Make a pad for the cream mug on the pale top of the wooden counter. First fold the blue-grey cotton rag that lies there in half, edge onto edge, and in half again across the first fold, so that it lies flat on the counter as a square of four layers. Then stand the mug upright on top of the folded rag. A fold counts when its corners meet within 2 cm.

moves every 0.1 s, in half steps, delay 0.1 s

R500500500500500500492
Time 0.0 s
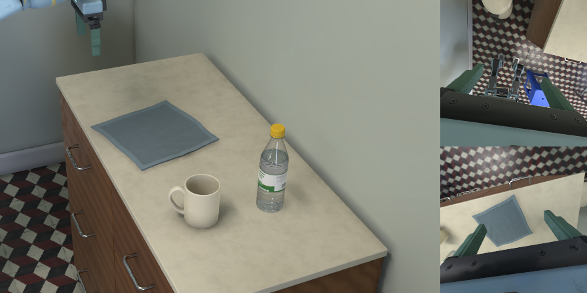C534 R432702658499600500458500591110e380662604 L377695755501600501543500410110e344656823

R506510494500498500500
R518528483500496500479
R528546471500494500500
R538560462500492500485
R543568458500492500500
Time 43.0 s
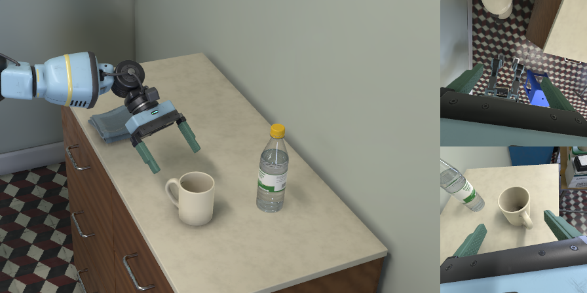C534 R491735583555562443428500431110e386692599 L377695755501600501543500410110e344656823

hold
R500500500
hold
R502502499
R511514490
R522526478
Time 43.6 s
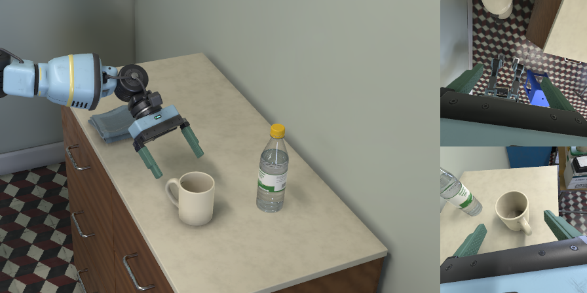C534 R493736580554561443427500431110e388690601 L377695755501600501543500410110e344656823

R529536469
R533538467
R531538468
R529536469
R525530474
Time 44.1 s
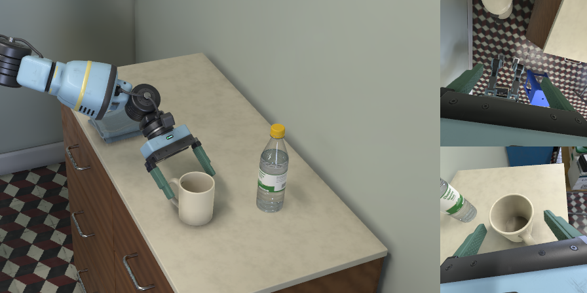C534 R500745572554561442427500431110e397688608 L377695755501600501543500410110e344656823

R519520483
R509510490
hold
hold
R500500500500500500460
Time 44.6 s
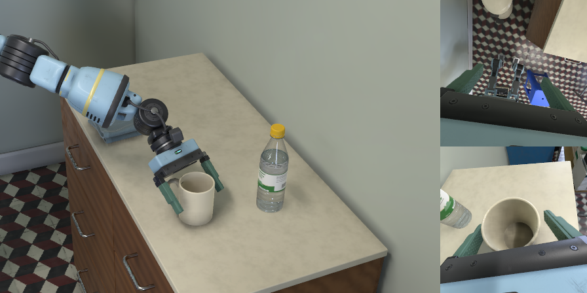C534 R504750568554561443427500431110e403691614 L377695755501600501543500410110e344656823

R500500500500500500460
R500500500500500500460
R500500500500500500469
hold
hold
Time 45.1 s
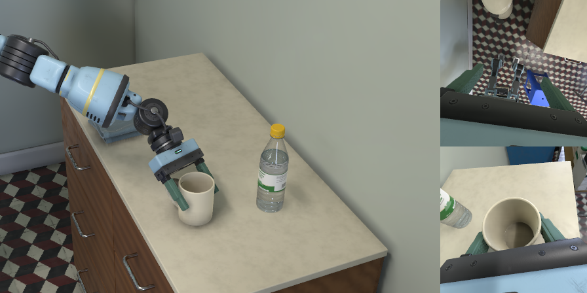C534 R504750568554561443427500431078e403691614 L377695755500600501543500410110e344656823

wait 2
R497478503
R492456509
R480450528
R466460550
R457474572500502500500e453500457
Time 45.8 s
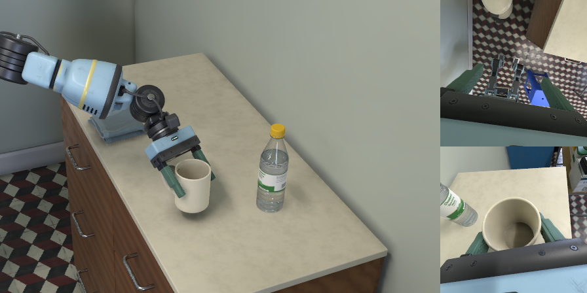C534 R500741574554561443427500431078e396687607 L377695755500600501543500410110e344656823

R449484585
R446486590
R443488592
R442490590500502500500
R443490592
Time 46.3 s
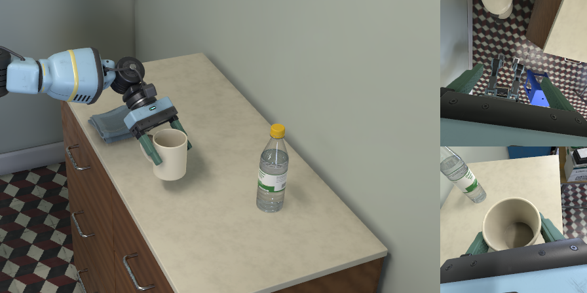C534 R485738598554561442426500432078e386692599 L377695755500600501543500410110e344656823

R444490591
R444490591
R443490592501502502500e512480511
R443492592e518472517
R443492592e526462527
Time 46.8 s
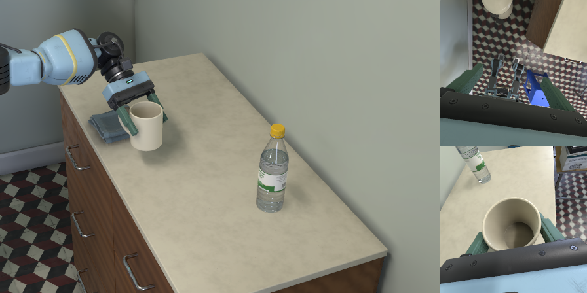C534 R471735621553561442426500433078e387690600 L377695755500600501543500410110e344656823

R443492592500502500500e530458532
R443492592
R444492591
R448498583
R453508573501502502500
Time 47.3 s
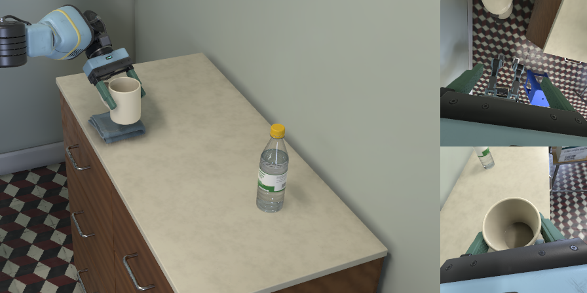C534 R455733647553561441425500434078e397676612 L377695755500600501543500410110e344656823

R467524552
R483540529
R492544513e520512521
R497536503e511514509
R500520500e506510504
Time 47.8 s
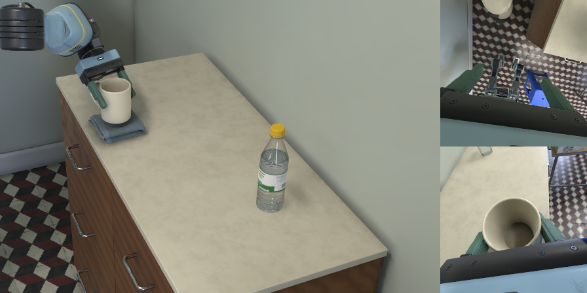C534 R450741655552561440425500434078e403674620 L377695755500600501543500410110e344656823

hold
hold
R498500501
hold
R498504501
R500508500
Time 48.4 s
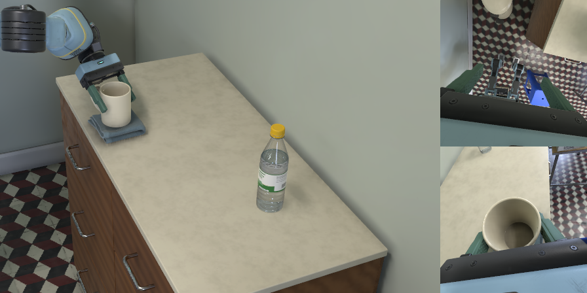C534 R450743655552562441425500434078e404676620 L377695755500600501543500410110e344656823

R500510500
R501510502
R499510503
R498510501
R500498500
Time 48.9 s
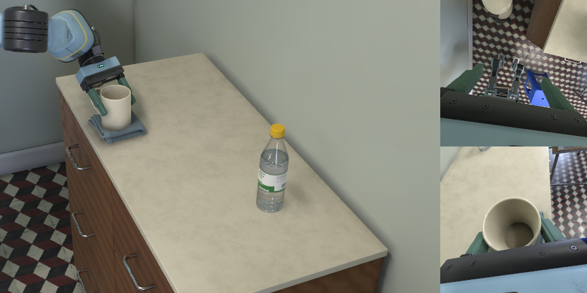C534 R450746655552561440425500434078e405676621 L377695755501600501543500410110e344656823

hold
R500500500
hold
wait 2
R500502500500500500532
hold
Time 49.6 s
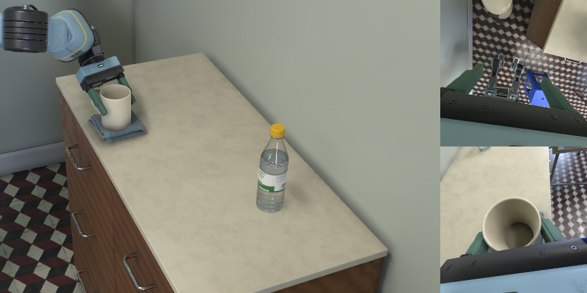C534 R450745655552561441425500434078e405676621 L377695755500600501543500410110e344656823

hold
hold
hold
hold
hold
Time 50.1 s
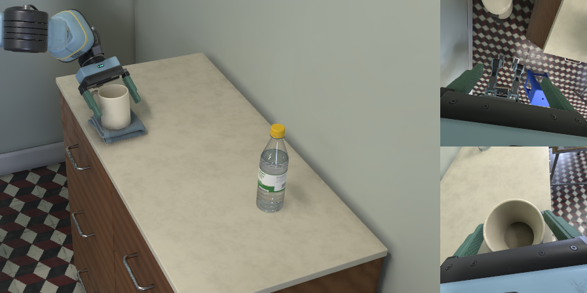C534 R450746655552561441425500434110e405676621 L377695755500600501543500410110e344656823

R492488509
R481474519
R474462530e501466523
R471458533e499446534
R469452534e494434538
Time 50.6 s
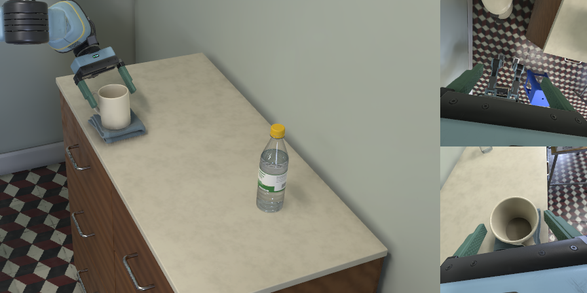C534 R446739660552561441425500434110e405672624 L377695755500600501543500410110e344656823

R467446534e490442533
R467442534e489458525
R471442533
R477452527
R484466520
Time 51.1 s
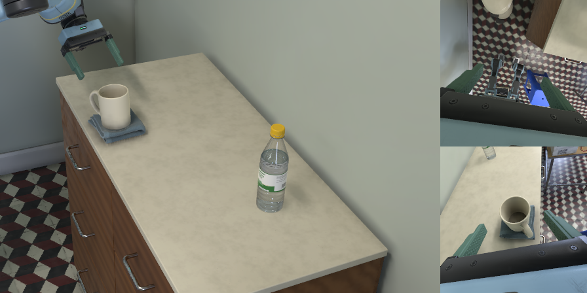C534 R437723670552561441425500434110e402657633 L377695755500600501543500410110e344656823

R491480511
hold
R500500500
hold
hold
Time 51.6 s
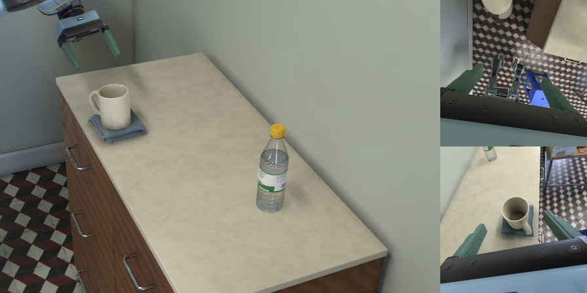C534 R436721671552561441425500434110e401655634 L377695755500600501543500410110e344656823

hold
hold
hold
hold
hold
